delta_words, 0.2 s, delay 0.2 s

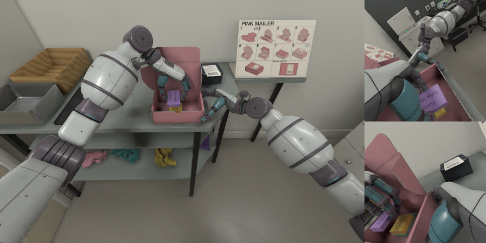R 78 493 577, -89 46 -3, -4 -2 100, 119, tips 21 -26 145, 31 142 146, 7 136 152. L -33 435 575, 1 100 0, -100 1 -4, 49, tips 21 -19 153, 30 -89 154, 6 -89 154. Base. Head 0 46. Camera 526, 0 72 70, 100 0 0

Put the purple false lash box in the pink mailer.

R right 0 tipaway 0t499503501i500493503m500491501 L right 9 down 43 cw 1 close 15t501486498i500508498m500504499 B500500500 E500499
